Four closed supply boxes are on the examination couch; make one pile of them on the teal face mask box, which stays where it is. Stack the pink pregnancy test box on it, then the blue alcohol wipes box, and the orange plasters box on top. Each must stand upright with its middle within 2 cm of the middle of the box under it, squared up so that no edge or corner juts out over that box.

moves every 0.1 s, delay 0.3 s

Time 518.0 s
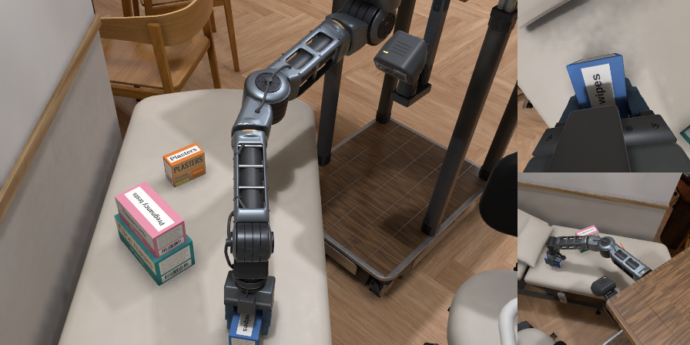C543 R496747404497599484402500517064e507668500

R498449503
R493445508500496500500
R486448514501493500500
R478453520501490500500e483477520
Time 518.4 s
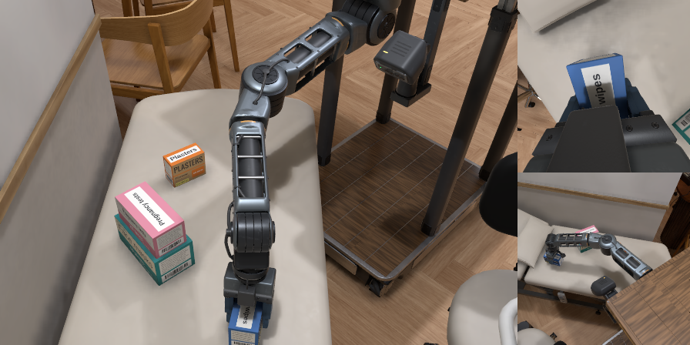C543 R496738404497599483402500517064e505662502

R472459525500487499500e480478524
R467466530500486499500e478484529
R465471533500485500500e478489529
R463475535501484500500e481490529
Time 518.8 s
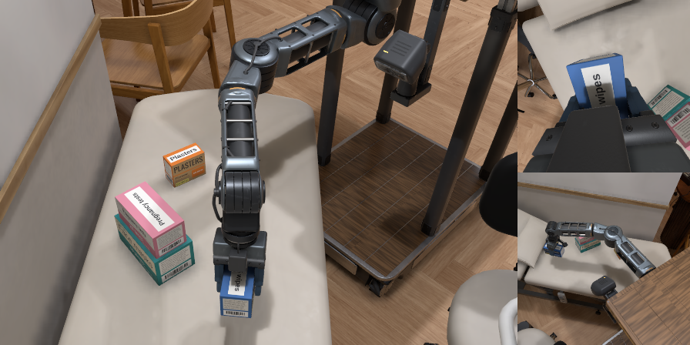C543 R490716409498599483400499508064e499651508

R463479535501484500500e483494528
R462483536500484500500e483497527
R460486537500484500500e485498527
R461489537500484500500e487500524
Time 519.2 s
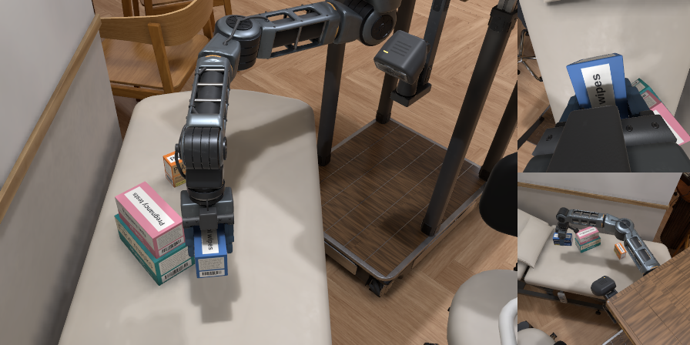C543 R476704423502599483401500485064e489645521

R461492537501483500500e490501521
R461495536501483500500e492502517
R463499535500483500500e492504515
R472504527500486500500e495506512
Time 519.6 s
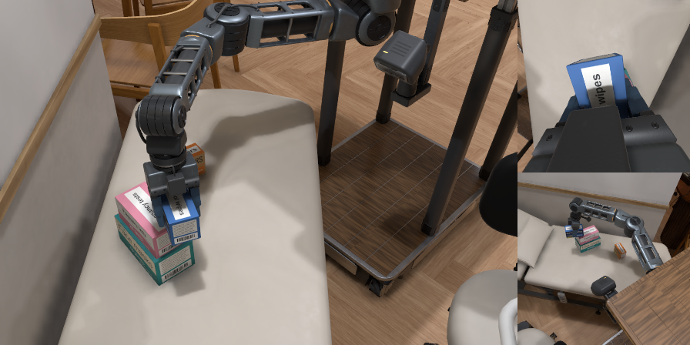C543 R459698440506599484408500461064e483644534

R482507517500490500500
R493504508
R498500504500498501500
hold
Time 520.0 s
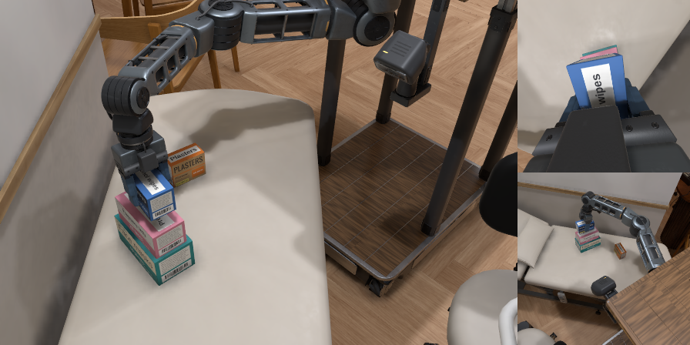C543 R444698454510599486420500441064e480645541

hold
hold
hold
hold
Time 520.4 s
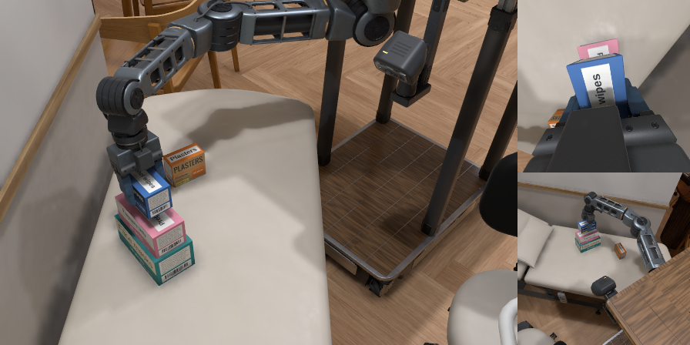C543 R442700456510599487423499436064e479646542

R502498499
hold
R502498499
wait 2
R500500502
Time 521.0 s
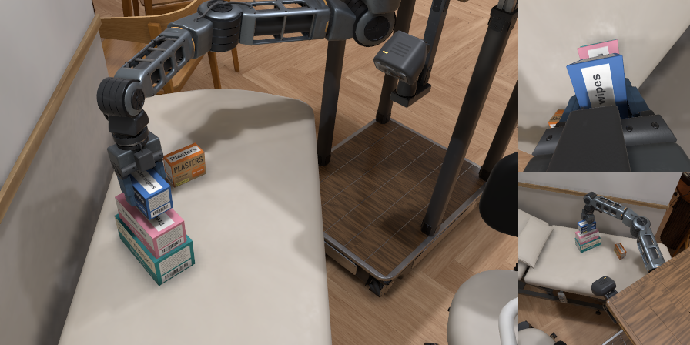C543 R442700456510599487423499436064e479646542

R500503503501500499500
R500505502
R501506501
R501506501
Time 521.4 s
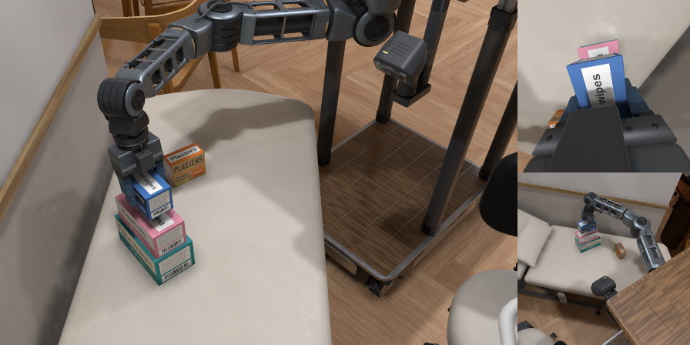C543 R442701456510599487423500437064e479647542

R501506501
R501504501
R500502501
hold
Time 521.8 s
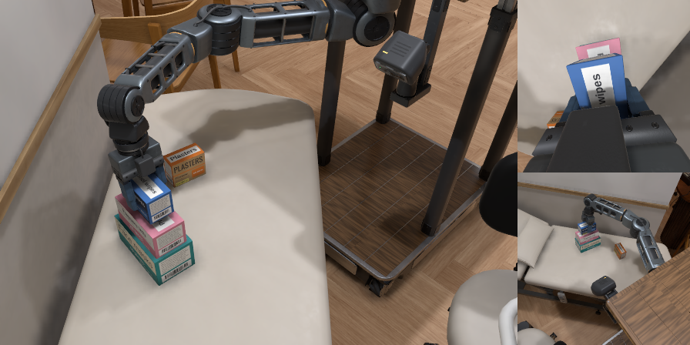C543 R442704456511599488423501437064e479649541

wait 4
R501498501
hold
R500498501
R500497501
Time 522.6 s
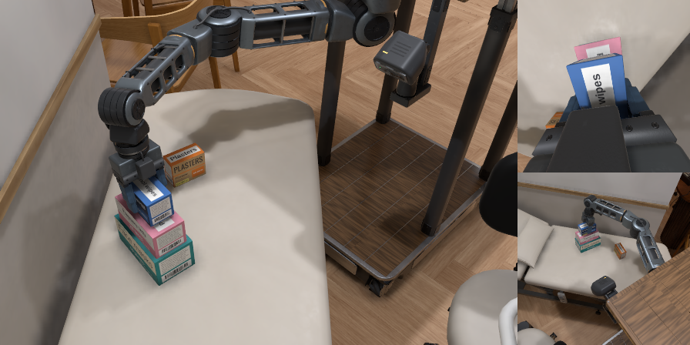C543 R442706456511599488423501437064e479650542

hold
hold
R501499501
hold
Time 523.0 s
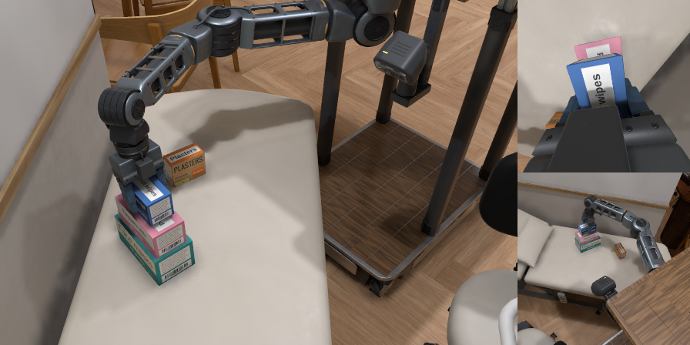C543 R442706456511599488423501437064e479650542

R500500500
R500500500
R501500501
R501500501
hold
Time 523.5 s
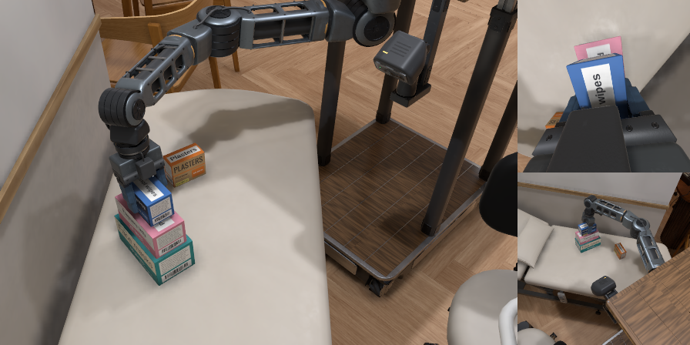C543 R442707456511599488423501437064e479650542

R501499500
R501499501
hold
hold
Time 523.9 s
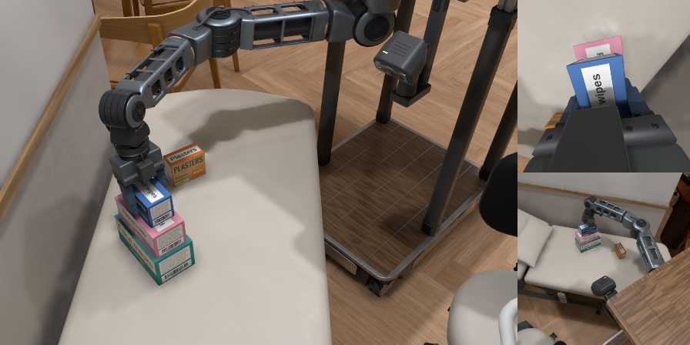C543 R442708456511599488423501437064e479651542

hold
R500498500500500500518
hold
hold
hold
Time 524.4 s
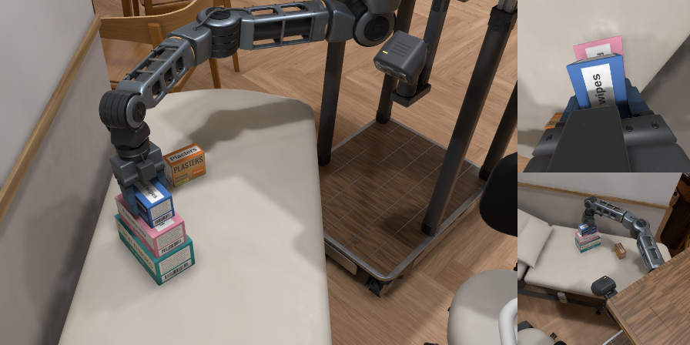C543 R442708457511599488423501437064e479651542

hold
hold
R501492501
R501482501e501489499
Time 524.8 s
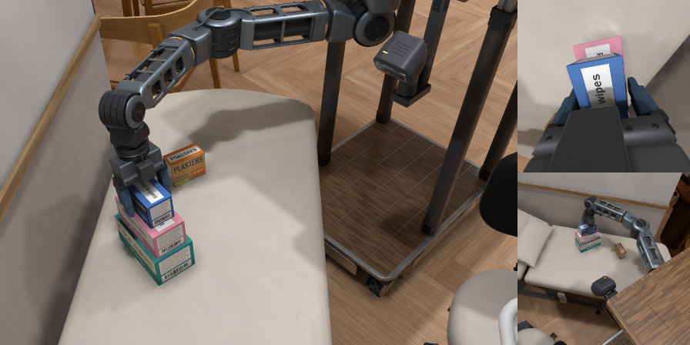C543 R442708456511599488423501437082e479651542

R501468501e503481500
R500454501e505476498
R501451506500496501500e503477500
R503457515500489502500e500478511
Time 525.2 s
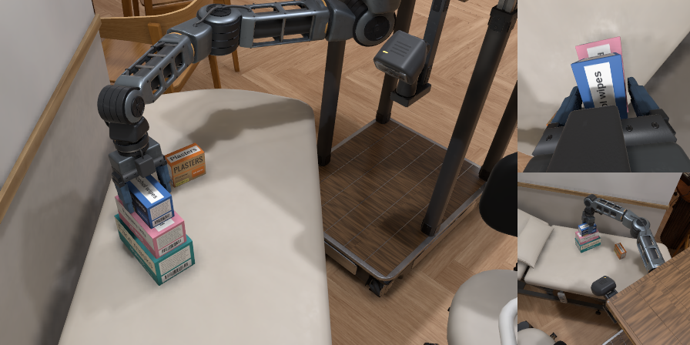C543 R442703457511599488423501437082e479649542

R504471524500483502500
R505485528500481502500
R505496531501481502500
R505502532501481502500
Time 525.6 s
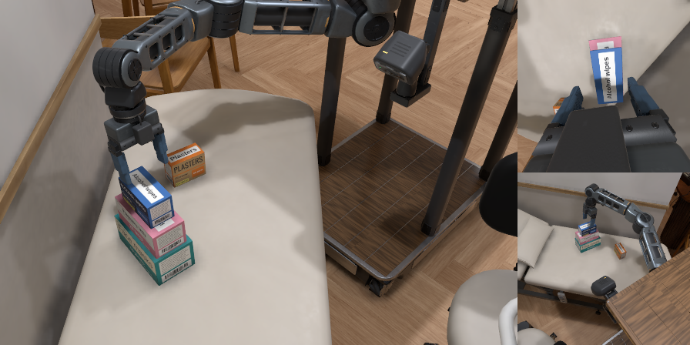C543 R443685461510599489430499429082e480639544

R505507532501481502500e493502531
R505510533500482502500e494502534
R505513533500482502500
R505515533501481502500
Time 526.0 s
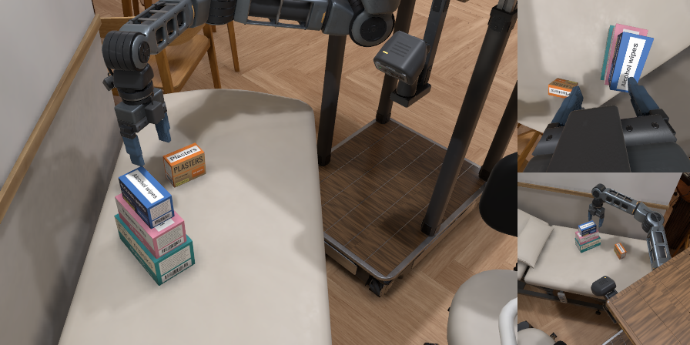C543 R445684474509599492453498412082e477637557

R506517532501481502500
R505518532501481502500
R505519533500481502500e499509531
R505520532500481502500e500509530
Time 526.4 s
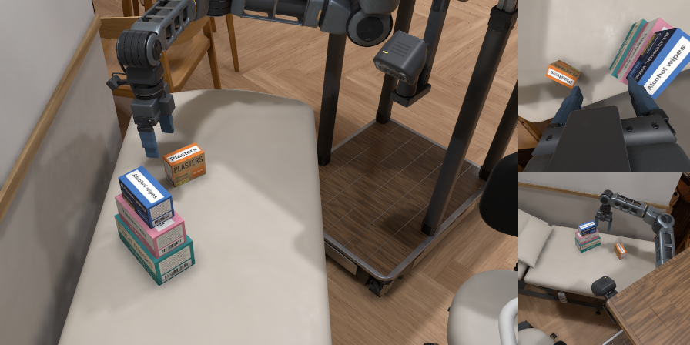C543 R447691488508600495480497402082e475639572

R505521532501482502500e501512529
R505523532501482502500e502512528
R505524532500481502500
R505524530500481502500
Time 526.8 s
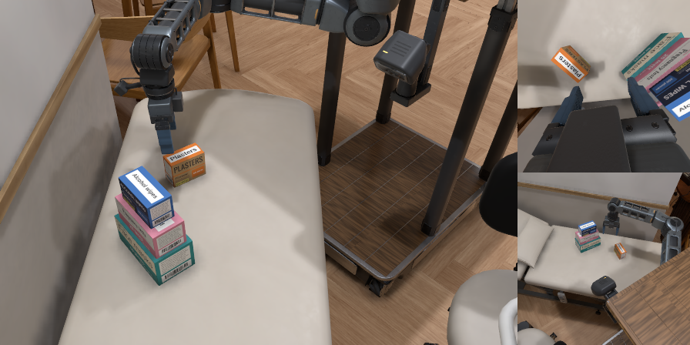C543 R450700502505600498509497400082e474644586

R505525529501482502500
R504526528501482502500
R504523523500484502500e506511522
R503518516500487501500
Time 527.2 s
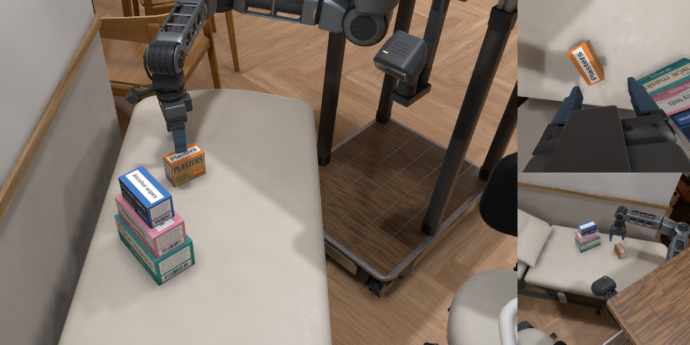C543 R452712515502600499536498407082e476650599

R502510508500492501500
R501503503
hold
hold
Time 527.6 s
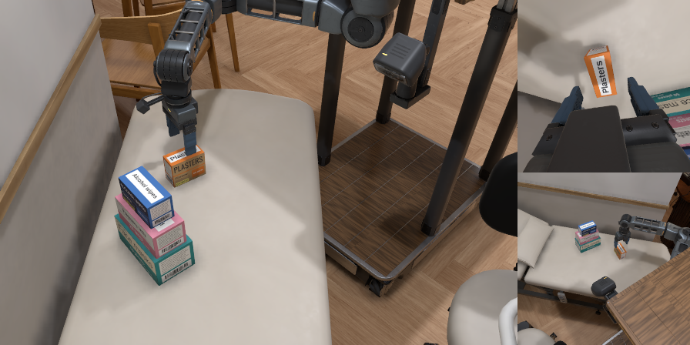C543 R453721523500600500556500417082e478655608

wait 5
R500509500501500500497e498503497
R500521500e499509496
R501530500e499516496
R501533501e500519498
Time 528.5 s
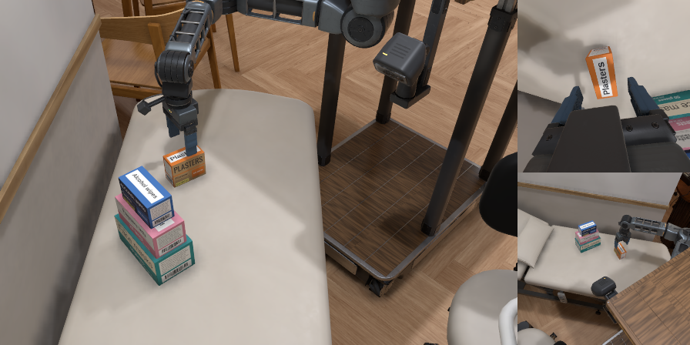C543 R453722524499600500556500417082e479656609

R501529501500500500497
R501524500
R501517500500500500497
R500511500
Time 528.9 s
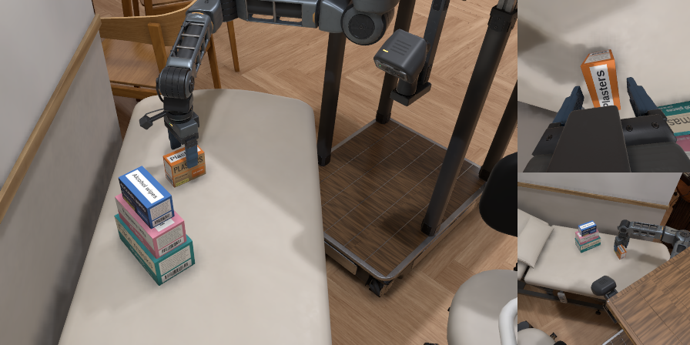C543 R453734524500600501556501417079e478662608

hold
R501500500
hold
hold
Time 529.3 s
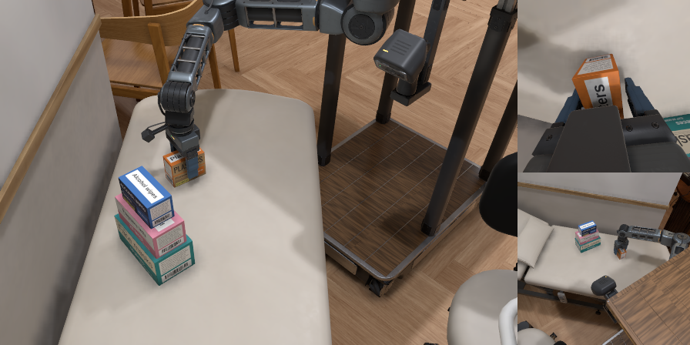C543 R453743524500600501556501417073e478667607

R500498501500500500497
hold
R501498500
hold
R501498500500500501497
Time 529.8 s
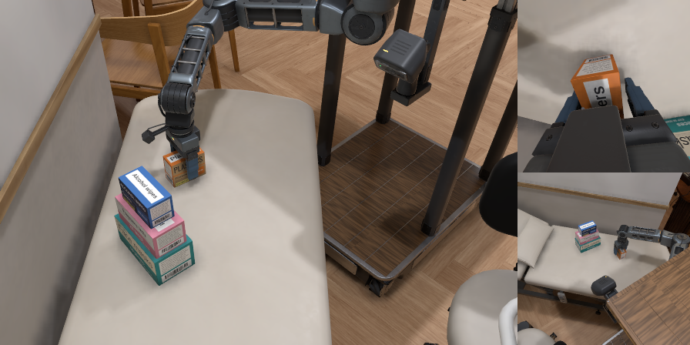C543 R453743524500600501556501417073e478667607

hold
R500498501500500500497
hold
R501498500500500500497
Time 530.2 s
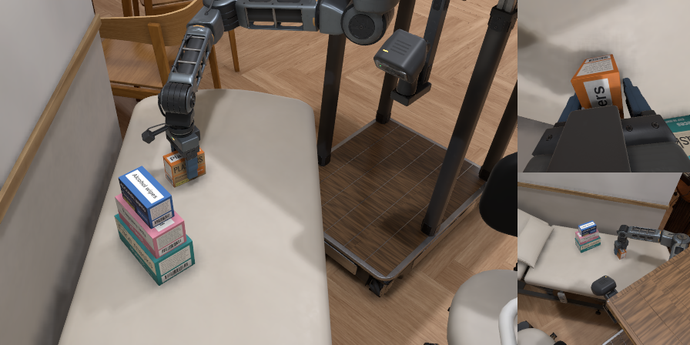C543 R453743524500600501556501417067e478667607

hold
R501499500500500500497
hold
R501498500499500500497
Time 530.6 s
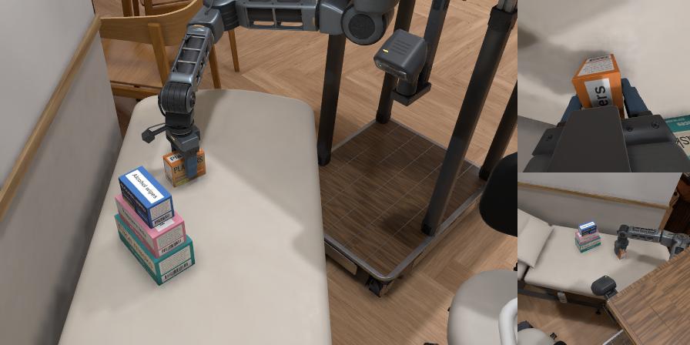C543 R453743524500600501556501417061e479667607

hold
R500498500500500500497
hold
R500497500500500500497
